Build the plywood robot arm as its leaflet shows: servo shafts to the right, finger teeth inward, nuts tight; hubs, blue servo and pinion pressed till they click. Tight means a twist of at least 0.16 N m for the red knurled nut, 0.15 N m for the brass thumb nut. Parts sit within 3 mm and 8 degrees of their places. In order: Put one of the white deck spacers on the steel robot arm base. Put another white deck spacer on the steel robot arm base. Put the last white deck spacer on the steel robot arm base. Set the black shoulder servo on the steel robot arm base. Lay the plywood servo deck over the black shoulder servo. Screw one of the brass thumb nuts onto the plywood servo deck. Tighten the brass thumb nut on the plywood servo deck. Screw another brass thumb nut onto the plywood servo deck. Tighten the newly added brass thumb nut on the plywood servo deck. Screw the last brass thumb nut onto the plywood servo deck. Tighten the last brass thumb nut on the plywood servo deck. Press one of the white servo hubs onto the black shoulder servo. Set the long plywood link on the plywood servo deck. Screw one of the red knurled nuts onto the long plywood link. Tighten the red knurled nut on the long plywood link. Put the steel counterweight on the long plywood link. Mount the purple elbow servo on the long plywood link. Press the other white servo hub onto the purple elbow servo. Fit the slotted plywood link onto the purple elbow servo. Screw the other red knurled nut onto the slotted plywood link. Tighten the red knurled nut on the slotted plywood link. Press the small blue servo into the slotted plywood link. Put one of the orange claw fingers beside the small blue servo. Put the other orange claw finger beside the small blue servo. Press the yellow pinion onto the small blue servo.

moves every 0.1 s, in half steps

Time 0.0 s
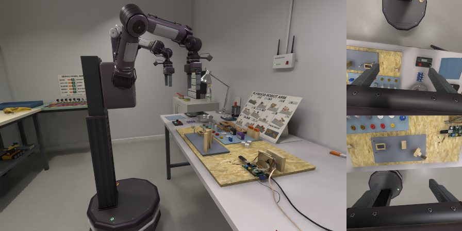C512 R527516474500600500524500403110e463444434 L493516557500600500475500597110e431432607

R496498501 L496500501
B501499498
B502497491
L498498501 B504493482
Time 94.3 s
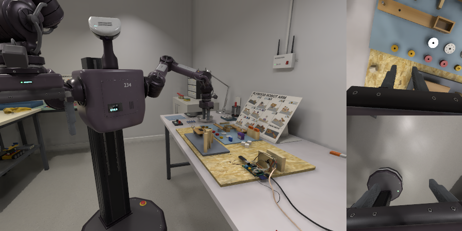C512 R431528330500600500426500433110e366456368 L559576541500600500551499414034e490479553

L508504527500402500500e508514504
L509506524500402500500e507520508
L510506526500402500500e508524510
L508508529502404499500e507524508
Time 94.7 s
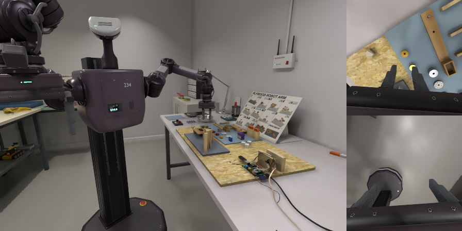C512 R431528330500600500426500433110e366456368 L561578547500600500596500472034e491483555

L510508526502408499500
L507504519500430500500
L503500508500468500500e506500498
hold
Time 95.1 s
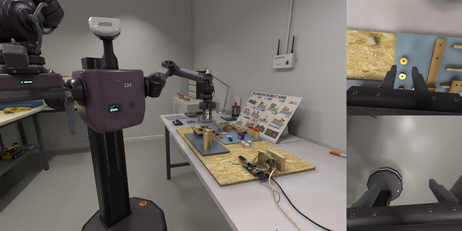C512 R431528330500600500426500433110e366456368 L563580551500600500598500521034e492486556

hold
hold
hold
L496520501
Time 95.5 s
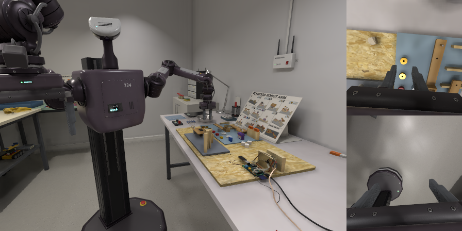C512 R431528330500600500426500433110e366456368 L563580551500600500598500521034e493485555

L496542501
L497552499
L498554501
L498546501
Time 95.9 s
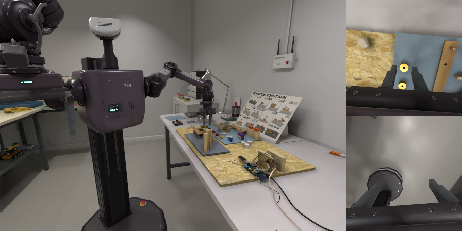C512 R431528330500600500426500433110e366456368 L562592552500600500598500521034e495489556

L498532501
L497516499
hold
hold
L498498501500500500466
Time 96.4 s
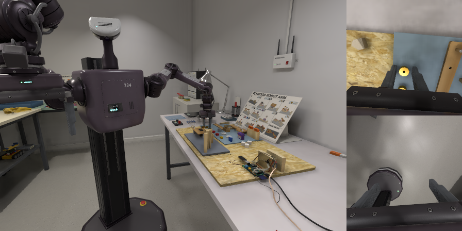C512 R431528330500600500426500433110e366456368 L562595551500600500598500521034e497490556

hold
hold
hold
hold
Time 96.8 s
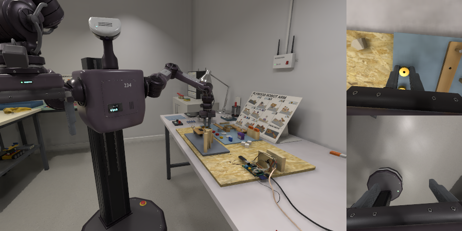C512 R431528330500600500426500433110e366456368 L562595551500600500598500521021e497490556

hold
hold
hold
L494478496499496498500
L488456490499486498500
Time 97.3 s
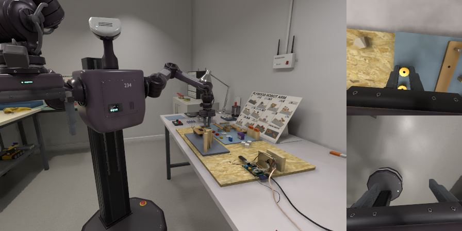C512 R431528330500600500426500433110e366456368 L562592551500600500597500524021e496490556

L471444472500458500500
L454446451500428500500
L446452439500412500500e456488507
L442460434498408501500e461476499
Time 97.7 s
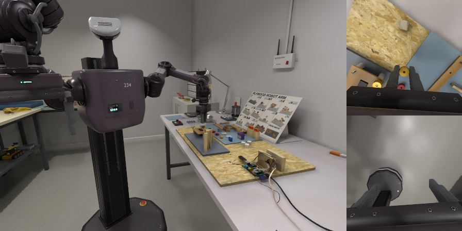C512 R431528330500600500426500433110e366456368 L553581540501600501570499571021e486487558

L439470433498406501500e465478498
L439480433498406501500
L440494434498406501500e477492500
L443508438498408501500e487494498
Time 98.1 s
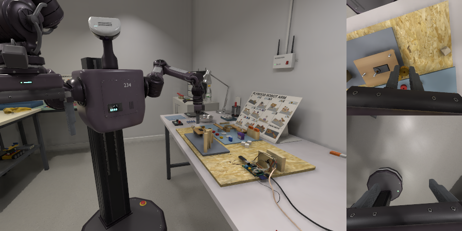C512 R431528330500600500426500433110e366456368 L540579525500600501507499600021e479484557

L454516449498426501500
L468514465498448501500
L483508483498472501500
hold
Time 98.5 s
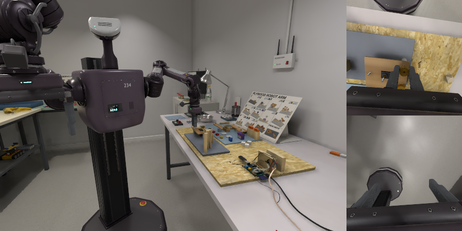C512 R431528330500600500426500433110e366456368 L534581518500600500474500597021e478485558

L496500499
hold
L498500501
hold
L498502501
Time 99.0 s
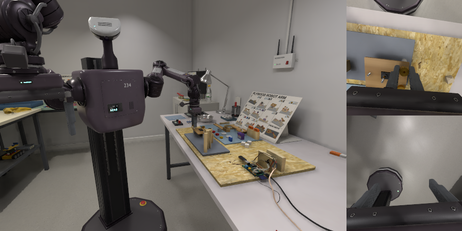C512 R431528330500600500426500433110e366456368 L534581518500600500474500597021e478485558

L497504499
L497504499
L498502501
L498502501
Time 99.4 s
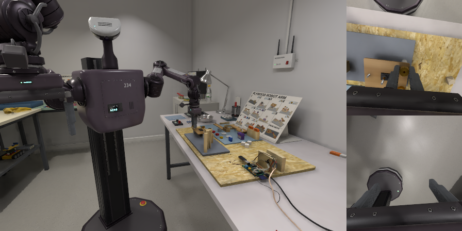C512 R431528330500600500426500433110e366456368 L534582518500600500474500597021e478486558

L498506501
L498510501
L498510501
L498510501
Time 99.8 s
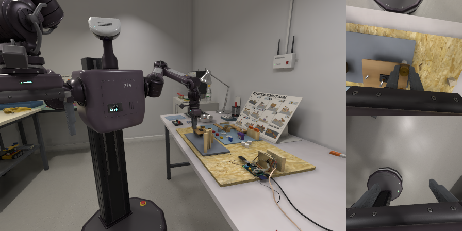C512 R431528330500600500426500433110e366456368 L534584518500600500474500597021e479486558

L498510501
L498498501
hold
hold
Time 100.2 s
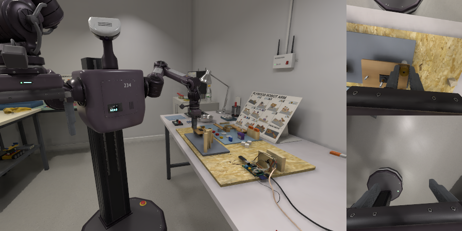C512 R431528330500600500426500433110e366456368 L534585518500600500474500597021e479486558

hold
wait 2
L498498501500544500500
L498498501500590500500
L498498501500606500500
